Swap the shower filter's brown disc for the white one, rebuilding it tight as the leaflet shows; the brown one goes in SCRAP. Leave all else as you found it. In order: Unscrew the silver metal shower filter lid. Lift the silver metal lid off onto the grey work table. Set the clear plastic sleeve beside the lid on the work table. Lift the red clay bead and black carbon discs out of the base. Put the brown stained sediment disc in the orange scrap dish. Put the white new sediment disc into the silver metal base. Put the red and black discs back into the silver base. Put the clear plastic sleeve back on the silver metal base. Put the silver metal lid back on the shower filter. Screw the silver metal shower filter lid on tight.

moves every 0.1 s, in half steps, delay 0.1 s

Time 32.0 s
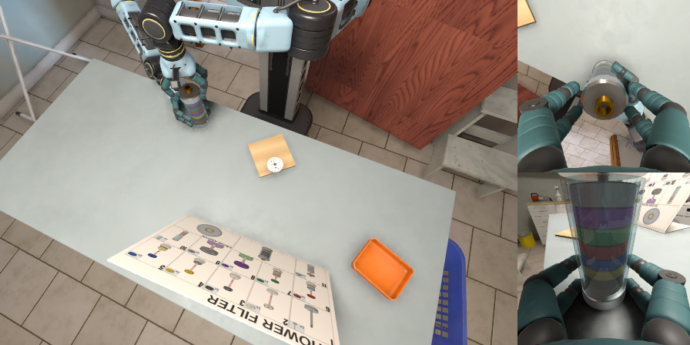C568 R449672371565517426425500434051t519466631i519534631m481536631r481464631e388620469 L450643371500600500400500500060t519538631i519462631m481462631r481538631e526589364

L502500501500648500500
L502500501500646500500
L504498501500646500500
L504498501500646500500
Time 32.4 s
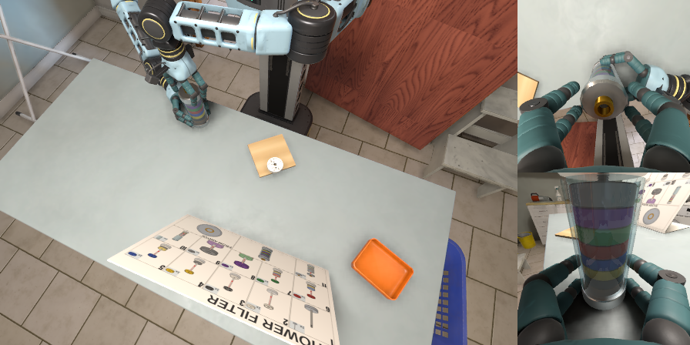C568 R449672371565517426425500434051t519466631i519534631m481536631r481464631e388620469 L450643370500600500430501572060t519538631i519462631m481462631r481538631e526591364

L504498501500648500500
L502500501500648500500
L502500501500648500500
L502498501502648501500
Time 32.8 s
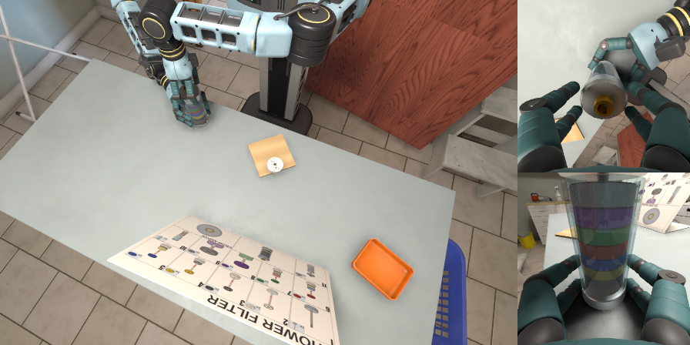C568 R449672371565517426425500434051t519466631i519534631m481536631r481464631e388620469 L450643370500600499503501600060t519538631i519462631m481462631r481538631e526592363

L504498501500648500500
L504498501500648500500
L504500501500648500500
L502500501501640498500
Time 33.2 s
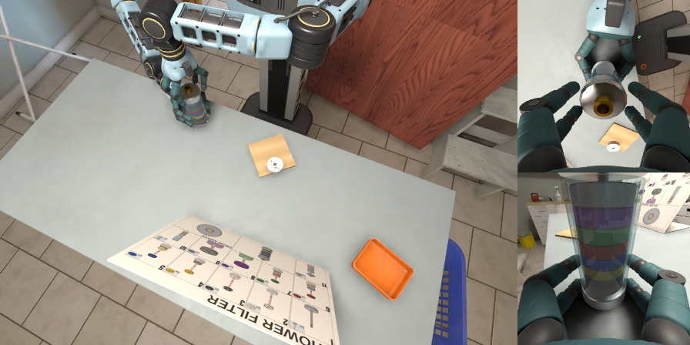C568 R449672371565517426425500434051t519466631i519534631m481536631r481464631e388620469 L450643370500600500574500567060t519538631i519462631m481462631r481538631e526594363

L502500501501602498500
L501498502500560500500
hold
hold
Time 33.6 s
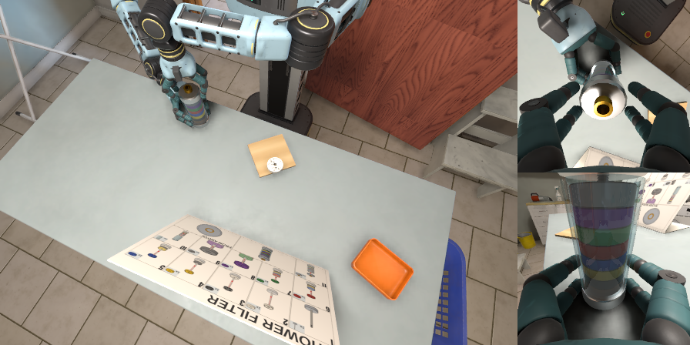C568 R449672371565517426425500434051t519466631i519534631m481536631r481464631e388620469 L450643370500600500599500512060t519538631i519462631m481462631r481538631e526594363

hold
hold
L504500501500488500500t500494500i500506500m500506500r500494500
L504500501500472500500t500488500i500512500m500512500r500488500
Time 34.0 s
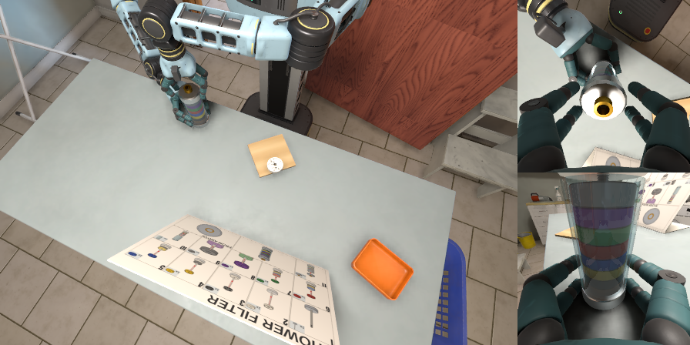C568 R449672371565517426425500434051t519466631i519534631m481536631r481464631e388620469 L450643371500600500600500508060t519538631i519462631m481462631r481538631e526594363

L504500501500434500500t500488500m500512500r500488500
L502498501500398500500t500489500i500512500m500508500r500488500
L502498501500370500500t499496499i500509498m500510498r500491498
L502498501500358500500t499489497i500520495m500521495r500482495
